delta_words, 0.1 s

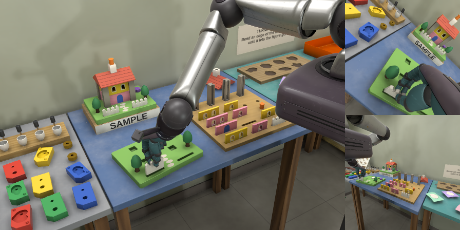R -82 623 754, 1 100 -4, -57 4 82, 3, tips 15 37 124, 24 55 125, 7 56 125, -10 41 59, -22 40 53. Base. Camera 671, -2 52 85, 100 4 0

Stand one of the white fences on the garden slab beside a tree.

R down 4 tipaway 0 close 3t501507498i499496499m500497498r500499501l500500500 B500500500
